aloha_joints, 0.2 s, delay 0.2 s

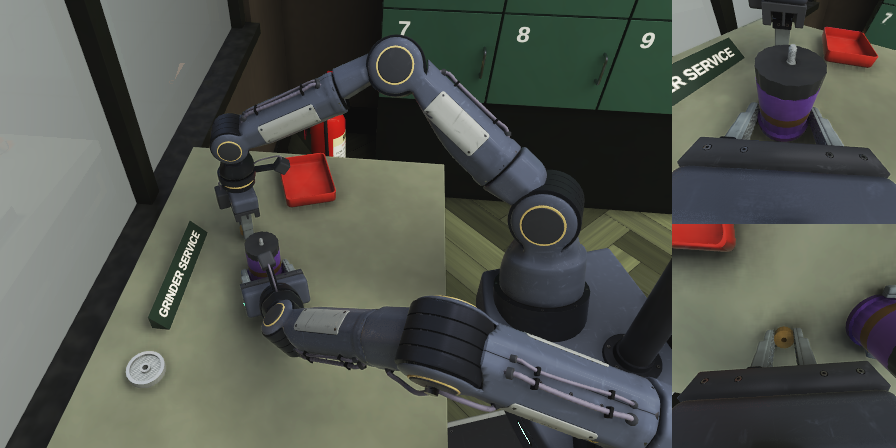R joints 35 46 21 65 -37 67 -15, 546 -457 17, 0 0 -100, -12 99 0, 25. L joints -30 81 5 61 78 31 57, 523 -333 15, 8 -91 -42, -100 -9 0, 68. Torso joints 502. Base. Camera 540 377 845, -15 -69 -71, -97 22 -1
[-0.524, 1.411, 0.085, 1.073, 1.354, 0.543, 0.988, 0.62, 0.618, 0.811, 0.362, 1.131, -0.644, 1.170, -0.265, 0.23, 0.502, 0.000, 0.000, 0.000]

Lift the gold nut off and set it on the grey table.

[-0.526, 1.414, 0.080, 1.071, 1.350, 0.542, 0.994, 0.53, 0.619, 0.812, 0.361, 1.131, -0.641, 1.169, -0.258, 0.38, 0.502, 0.000, 0.000, 0.001]
